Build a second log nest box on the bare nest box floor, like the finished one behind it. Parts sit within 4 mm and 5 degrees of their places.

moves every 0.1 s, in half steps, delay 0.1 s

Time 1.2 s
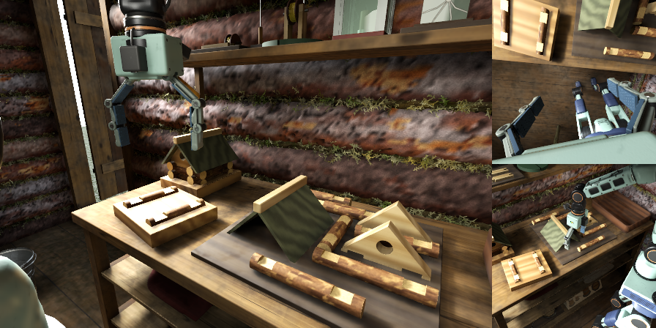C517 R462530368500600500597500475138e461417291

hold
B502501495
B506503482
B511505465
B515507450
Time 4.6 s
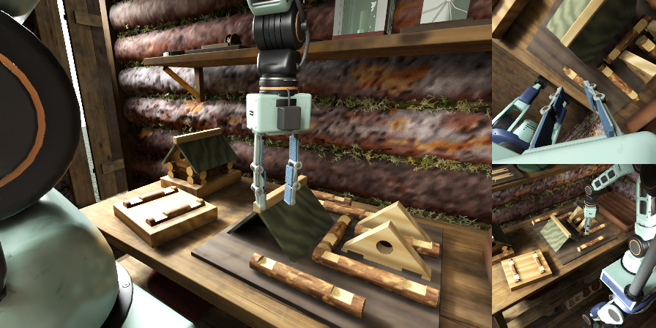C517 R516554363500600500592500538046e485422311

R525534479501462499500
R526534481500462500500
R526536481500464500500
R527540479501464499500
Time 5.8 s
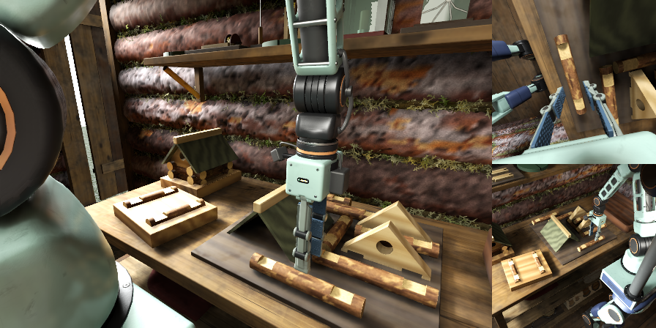C517 R529576353500600500558500581046e503431316

hold
hold
R499514499
R497526500500502500500
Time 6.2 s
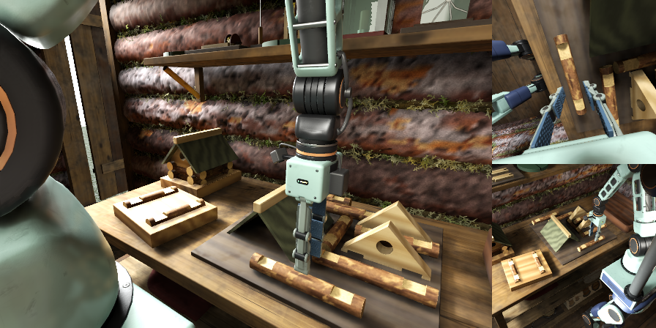C517 R529577353500600500559500581046e503431317

R497532500
R497530500
R499532499
R500532500
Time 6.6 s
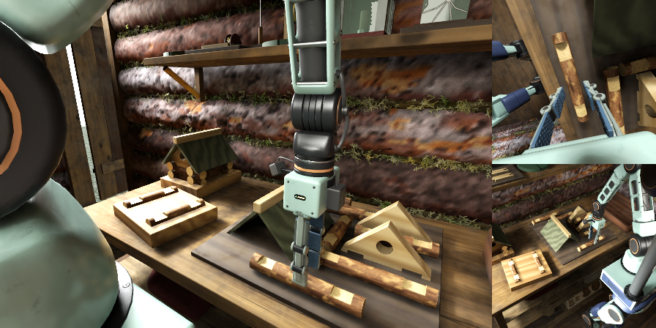C517 R528585353500600500559500581046e507435321

R500528500
R500522500
R500514500
R500508500
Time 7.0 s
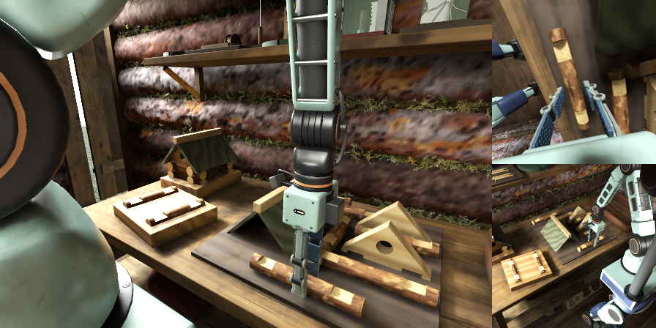C517 R528590353500600500559500581046e509439324

hold
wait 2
R500500500500500500460
R500500500500500500460
R500500500500500500460
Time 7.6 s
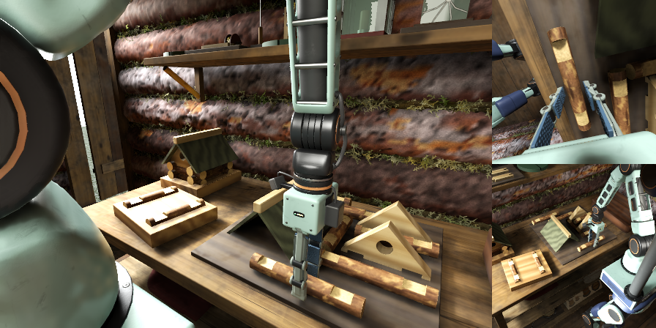C517 R528590353500600500559500581044e509439324

R500500500500500500460
hold
hold
R499492501
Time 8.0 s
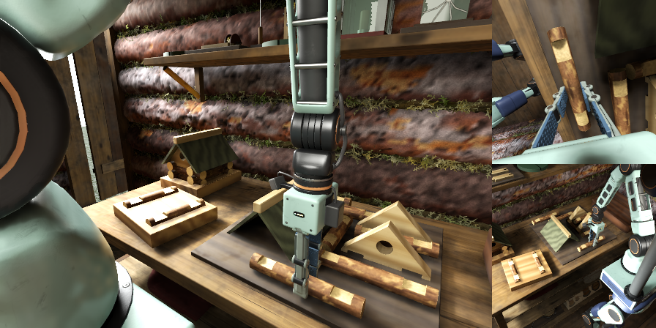C517 R528590353500600500559500581032e509439324

R497476503
R492460509
R482448513
R464444527500502500500
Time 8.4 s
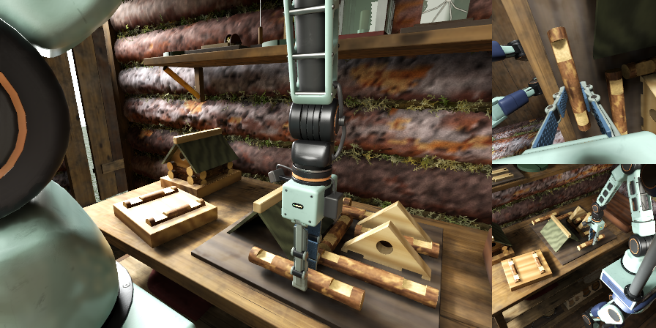C517 R527584354500600500559500581032e504434321

R442448542
R427456555500504500500
R422464561501506501500
R420470565501504501500
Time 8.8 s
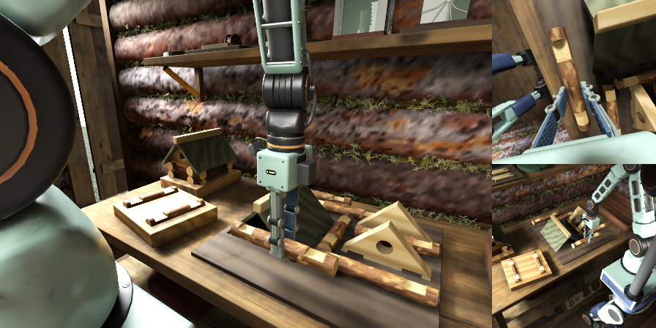C517 R514573364501600500561499579032e492428322

R421476568501504501500
R422482570501504501500
R425486575501504501500
R427490577500504500500
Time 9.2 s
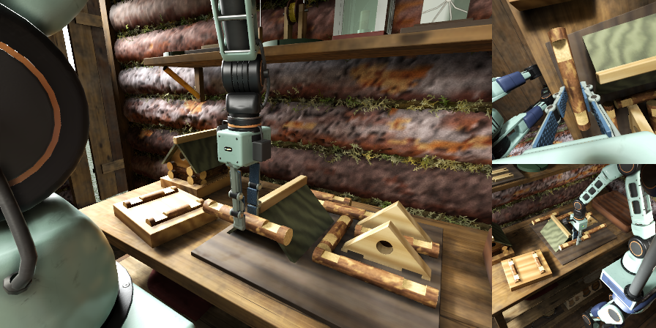C517 R497568380501600501564499577032e484428328

R430494579500504500500
R431498583501506501500
R433500585
R434502583501504501500
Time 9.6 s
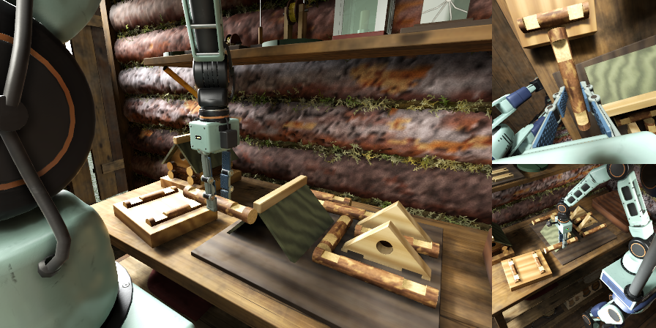C517 R481567398501600500567499574032e478433339

R434504586501504501500
R437506586501504501500
R438506587500504500500
R440508586501504501500
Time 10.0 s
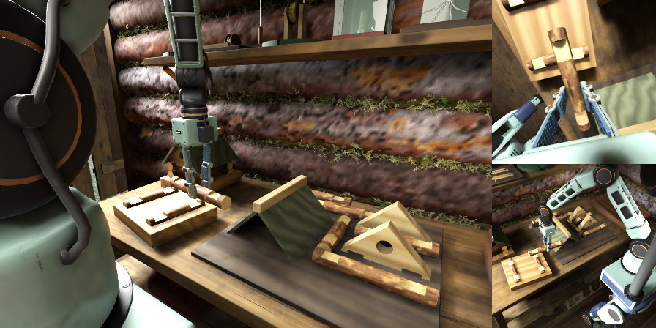C517 R467568417500600500569500572032e472443351

R440512583501504501500
R446514576
R454514564
R467514548
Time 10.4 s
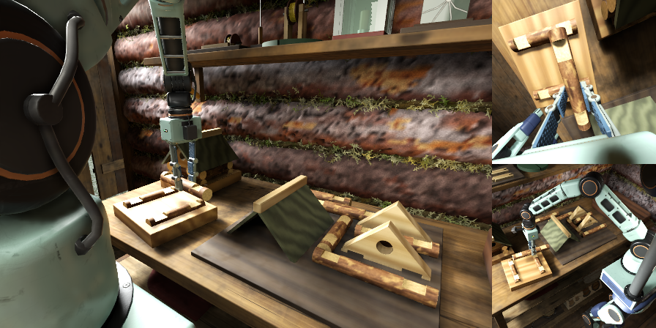C517 R455571434500600499571501571032e466455362

R477514533
R487514523
R493510510
R497506503
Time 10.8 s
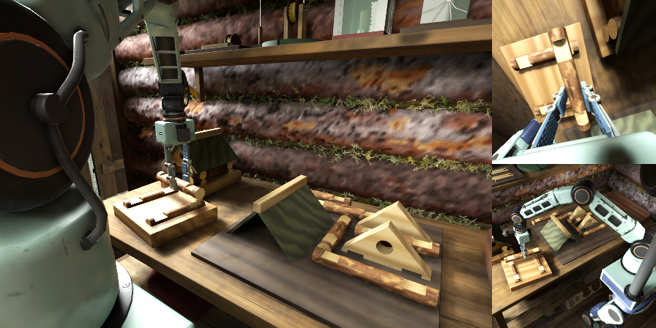C517 R450574441500600500571500571032e464461366

R500502500
hold
hold
hold
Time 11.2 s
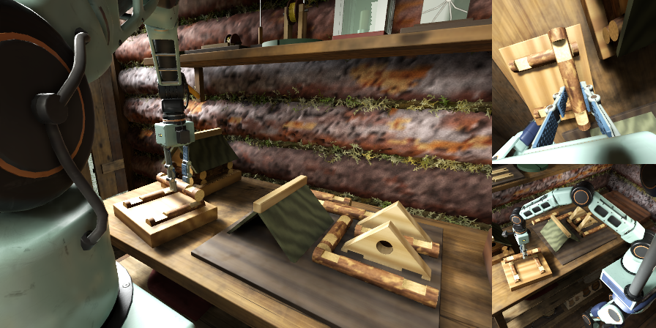C517 R450574441500600500571500571032e464461366

R501506501
R500514503499500501500
R500518503
R501516501
R501514501
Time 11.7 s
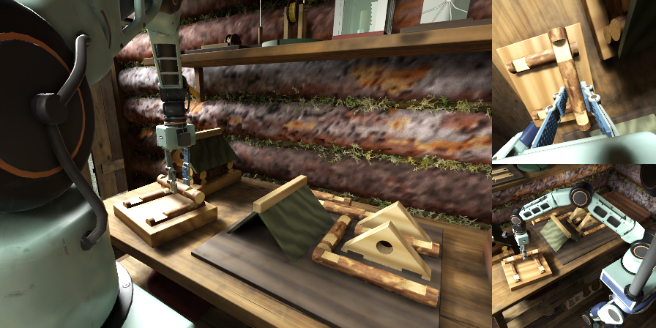C517 R450578442499600499571501571032e464464367

R500514500
R500516500
R500516500
R500512500
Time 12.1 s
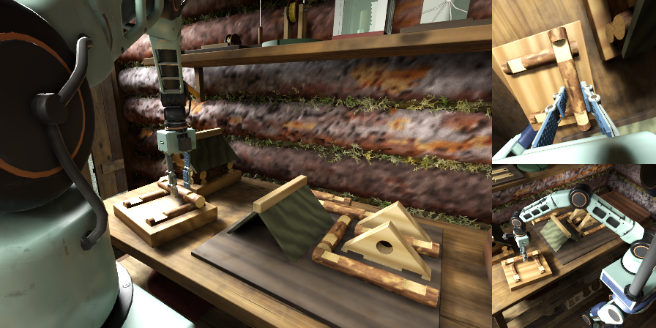C517 R451581442499600499571501571032e464466368

R500508500
R500508500
hold
R500504500
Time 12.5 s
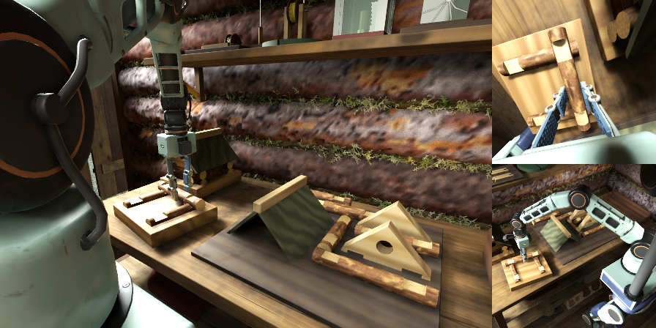C517 R450582442499600500571501571032e464466368

hold
hold
R500504500500500500513
hold
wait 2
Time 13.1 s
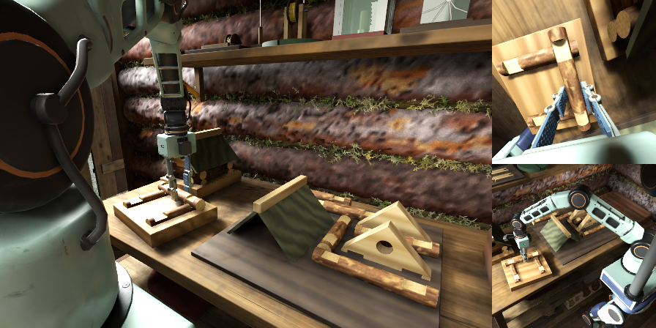C517 R450583442499600500571501571043e464466368

hold
hold
R501492499
R504476496
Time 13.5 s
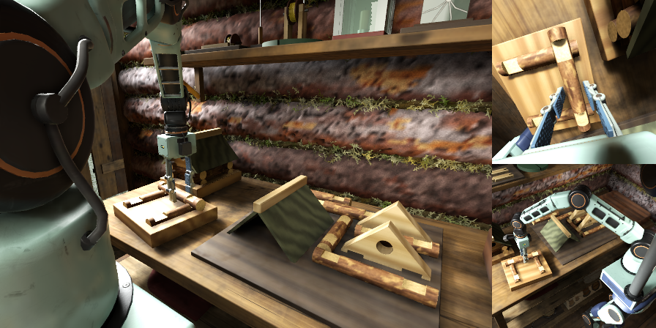C517 R451582441499600500571501571045e464466368

R512462490
R523454481
R540452469
R562452454497498500500
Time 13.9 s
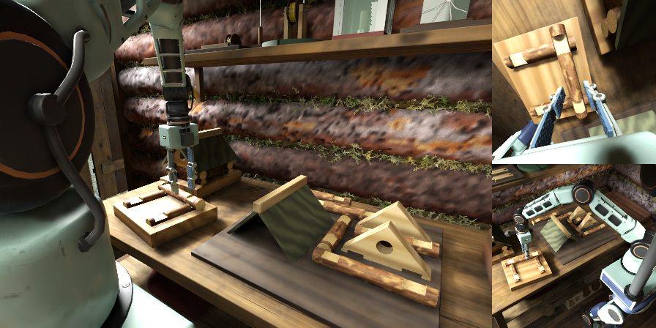C517 R456573437499600500571500571045e467457363

R576458445499496501500
R580464440500496500500
R582468437499496499500
R581472439499496499500
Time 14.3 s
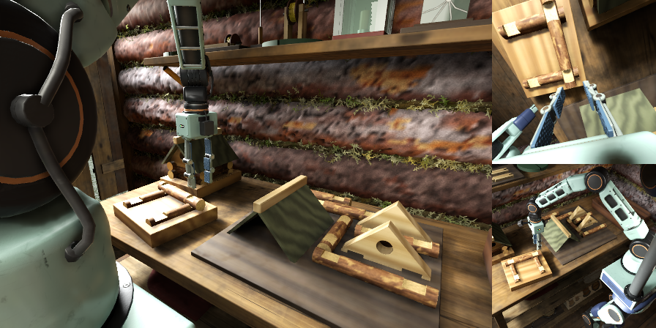C517 R475564423499600500568500573045e477445352

R584474439
R585476437500496500500
R585480437
R585484437499496499500
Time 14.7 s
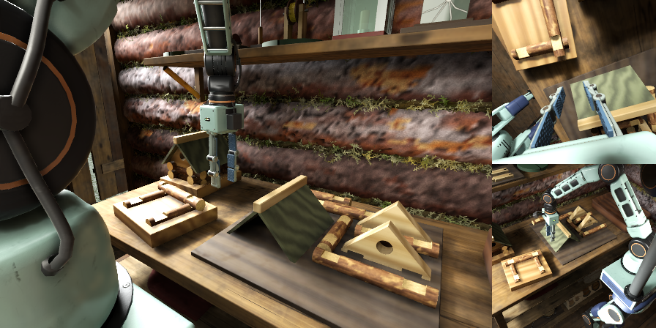C517 R491559410499600501567500575045e485436340

R585486437499496499500
R587490436499496499500
R585496437
R588502437500496500500
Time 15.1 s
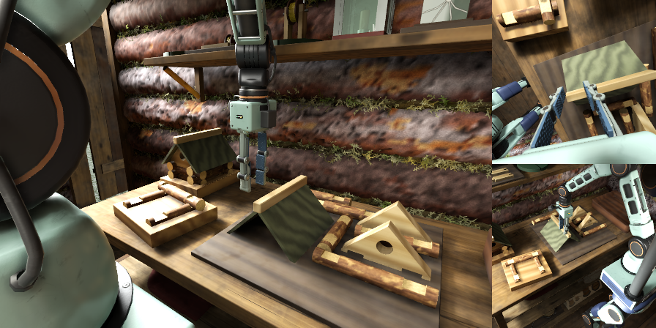C517 R510557396500600501565500576045e491432330

R585510437500496500500
R585514437499496499500
R585520437
R587526439499498499500
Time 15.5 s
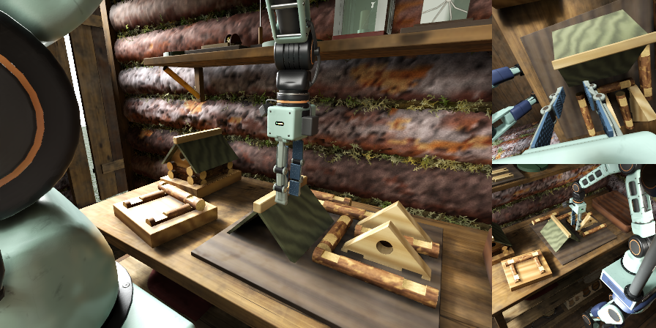C517 R529560382500600501562500578045e499432323

R584530439499496499500
R581534442
R580538443501498499500
R577540443
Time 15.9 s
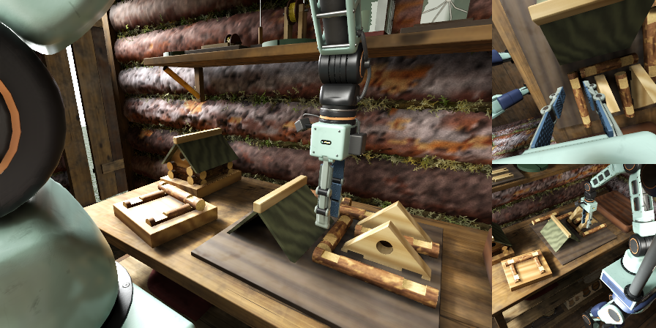C517 R549569367500600501560500580045e509436319

R567538451499498499500
R555536458
R541532470
R529530478
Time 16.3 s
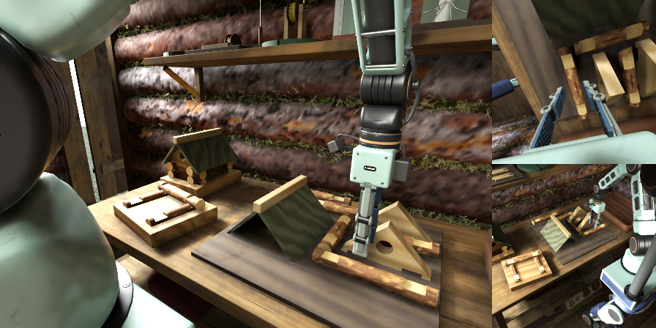C517 R559576359500600500560501580045e517442316

R517522488501500499500
R508514494
R503506497
hold
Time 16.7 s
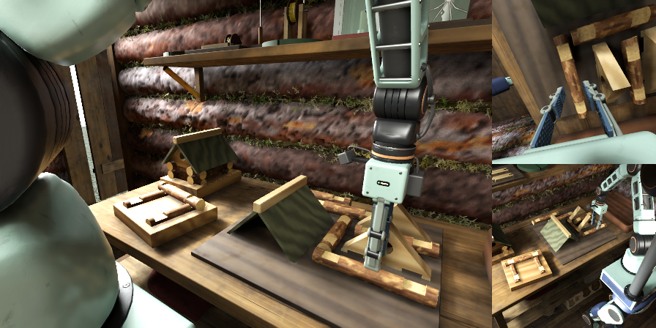C517 R562579357500600500560500580045e520444316

hold
hold
R500508500
R500516500
R500520500e502510513
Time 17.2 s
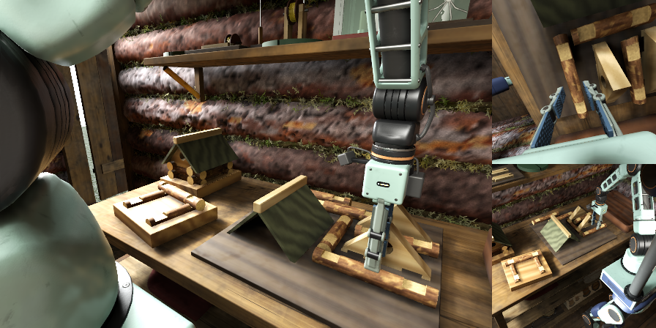C517 R562581357500600500560500580045e521445317

R500520500
R499524501
R500528500
R500528500
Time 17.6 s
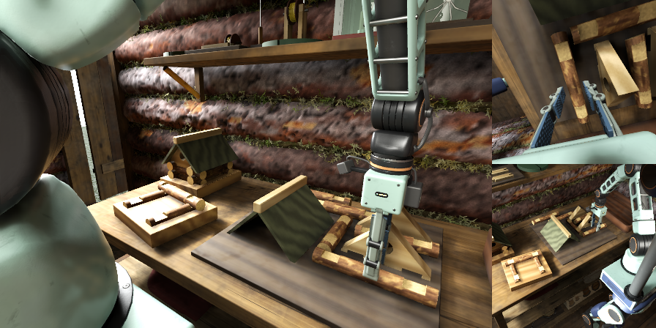C517 R562585357500600500560500580045e522448319

R500520500
R500514500
R500510500
hold
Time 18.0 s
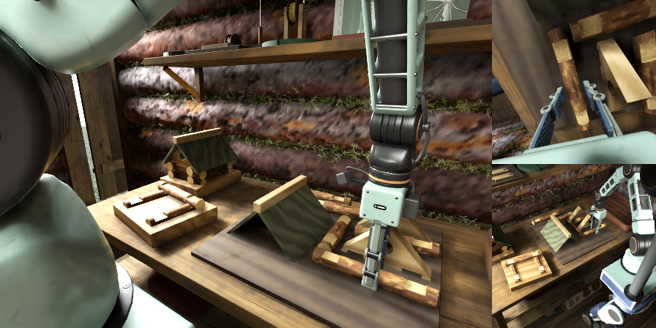C517 R562590357500600500560500580045e523450320

hold
hold
R500500500500500500460
R500500500500500500460
R500500500500500500460
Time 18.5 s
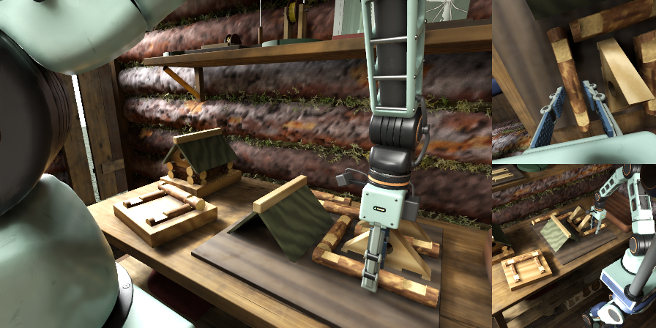C517 R562590357500600500560500580041e523450320

R500500500500500500465
hold
hold
R497492500
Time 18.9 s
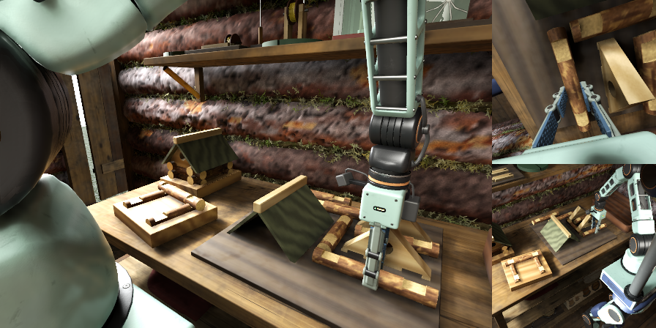C517 R562590357500600500560500580032e523450320

R494476500
R487460502
R477448501
R458442502
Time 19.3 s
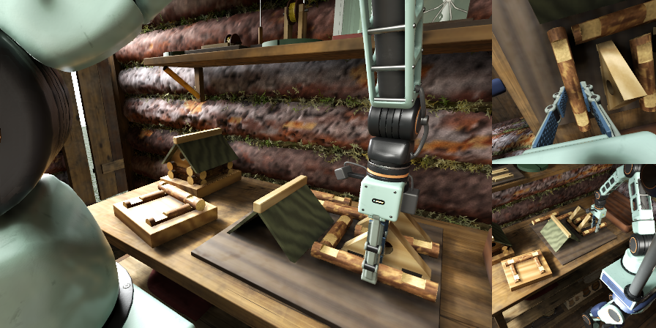C517 R560584357500600500560500580032e519444318

R434446501500498503500
R414452505500498506500
R407458509500498506500
R403464514
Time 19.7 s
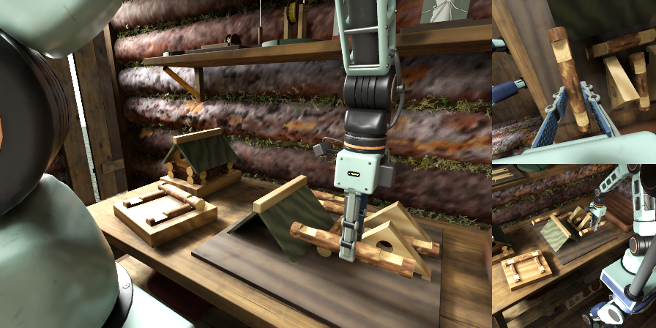C517 R544573358499600501559500581032e507433315

R400470520500500503500
R399476527
R404482534500502503500
R404486539500504503500
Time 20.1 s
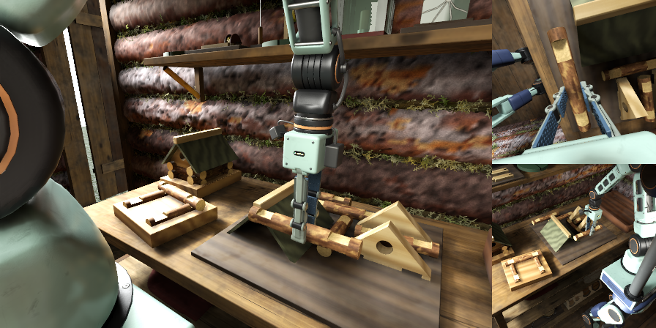C517 R522566364498600501559500581032e495427316

R405490543
R406494546499504501500
R409498549
R409500552500504500500
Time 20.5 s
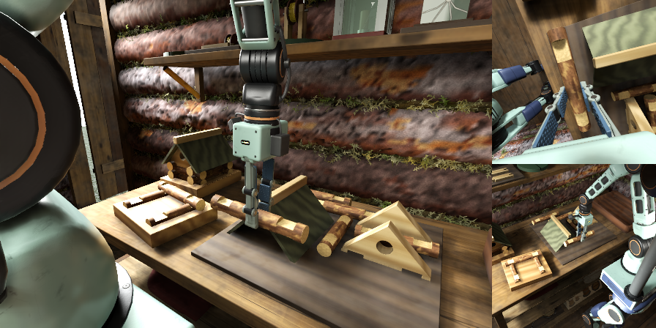C517 R499564375498600501562501579032e486426321

R409502555500506500500
R412502554500506500500
R413504556500504500500
R413506559501504501500
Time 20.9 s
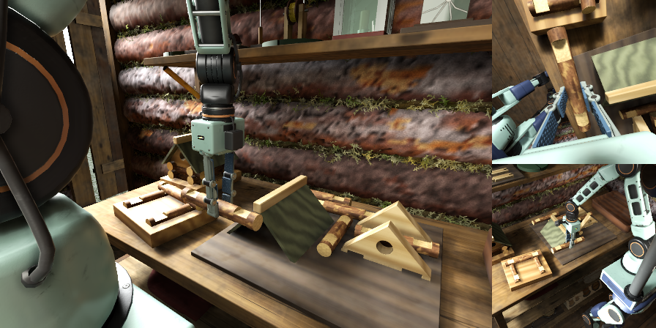C517 R482565385498600500564501576032e479428330

R413508559500506500500
R413508559500506500500
R413508559501504499500
R416508559501504499500
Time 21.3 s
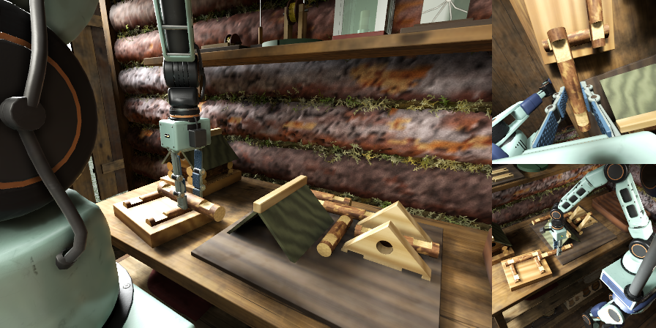C517 R463567399499600500567501574032e471433340

R413510561500506500500
R417514560
R423514557501504501500
R430514549
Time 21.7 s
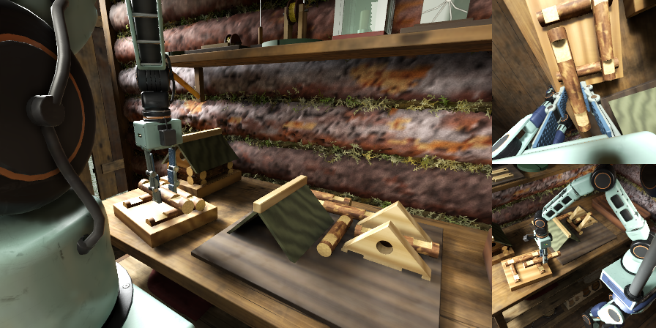C517 R445569412500600499570501572032e462442351

R441514543
R455516534501500499500
R467516524
R479514514501500501500
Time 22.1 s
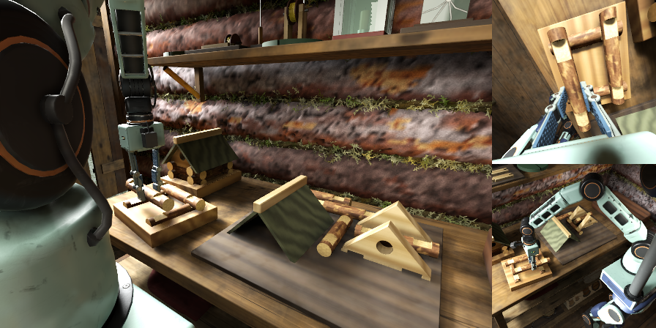C517 R433573421501600499571500571032e455449357

R492508506
R497504503
R500502500
hold
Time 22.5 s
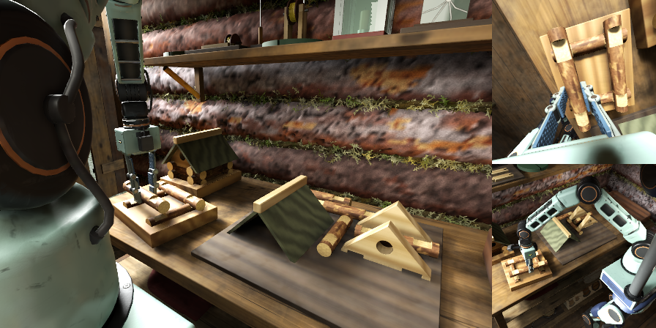C517 R431575422500600500571500571032e455450358

hold
hold
R500506500
R500514500
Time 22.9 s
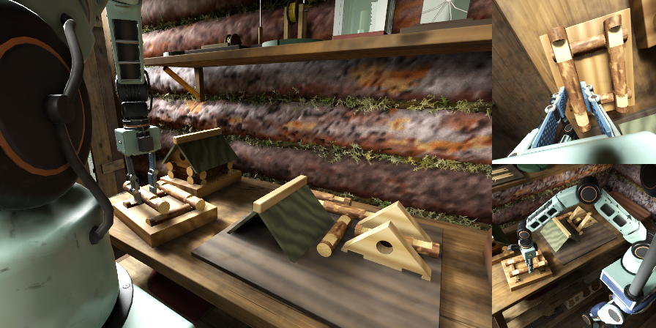C517 R431575422500600500571500571032e455450358

R500516500499500501500
R499514501
R500516500
R500516500
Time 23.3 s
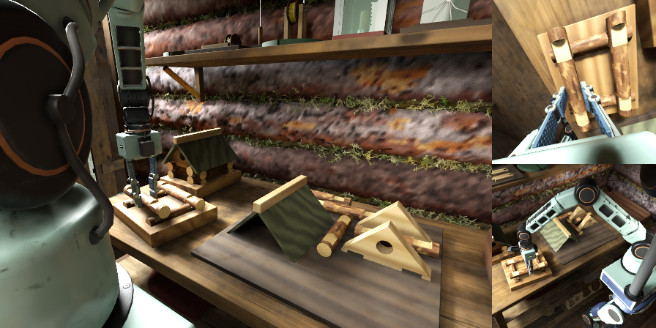C517 R431579422499600499571501571032e455453360

R500516500
R500514500
R500512500
R500508500
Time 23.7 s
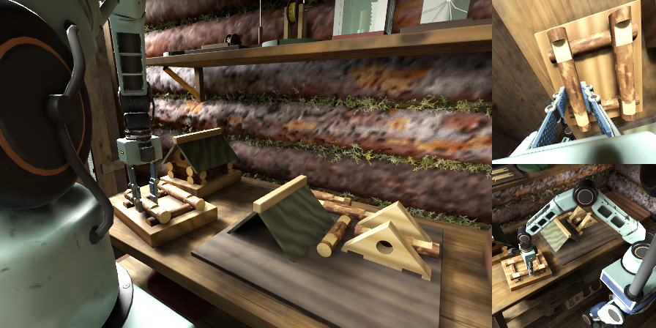C517 R431582422499600499571501571032e455454361

R500506500
R500504500
hold
hold
R500504500500500500512
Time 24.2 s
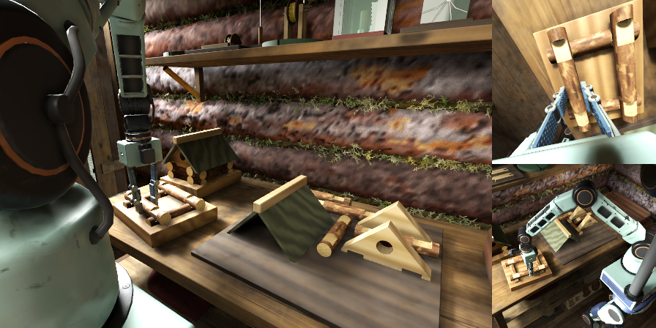C517 R431583422499600499571501571032e455455361

hold
hold
hold
R501490499
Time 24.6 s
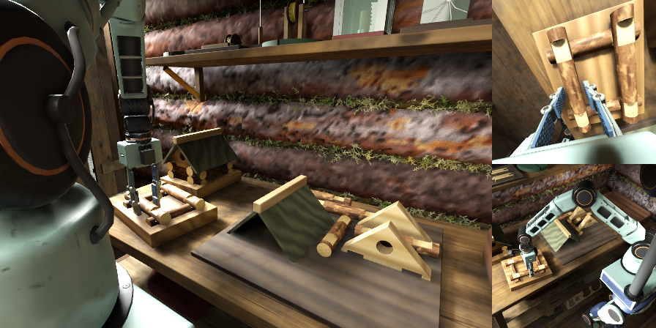C517 R431584422499600500571501571044e455455362

R506476497
R512462492500502500500
R525454488500506500500
R545452484501514499500
